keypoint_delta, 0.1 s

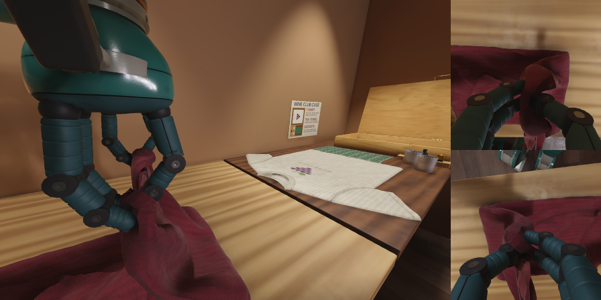R -88 86 127, 0 100 -1, -89 -1 -46, 0, tips 0 -8 145, 12 5 146, -12 5 147. L -178 86 286, 0 100 0, 89 0 46, 0, tips 0 10 145, 12 -5 147, -12 -5 147. Base. Head 0 14. Camera 288, 0 24 97, 100 0 0

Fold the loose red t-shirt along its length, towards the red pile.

R500500500t500526485i500480489m500479488 L500500500t500473484i500522488m500522487 B485527501 E500499
